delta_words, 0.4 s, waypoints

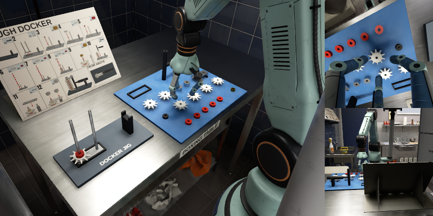R 89 503 691, 0 100 -1, -99 0 15, 56, tips 0 -36 147, 31 18 147, -31 18 147. Base. Camera 598, 3 65 76, 100 -4 0

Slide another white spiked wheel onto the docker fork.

R right 10 down 30 away 10 tipaway 1 close 1t500500500i500500500m500500500 B500500500
